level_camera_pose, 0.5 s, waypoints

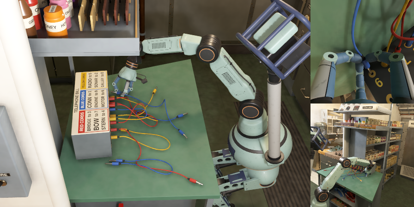R -157 1096 1336, -35 84 -42, -64 -54 -54, 7, tips 0 -9 130, 12 10 133, -10 -2 130. Base. Camera 1112, 1 65 76, 100 -2 0
R461774584465584458436446446007t500500500i500500500m500500500 B500500500

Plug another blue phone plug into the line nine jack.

R460775584461582458437443447000t500506496i487488489m511501493 B500501500
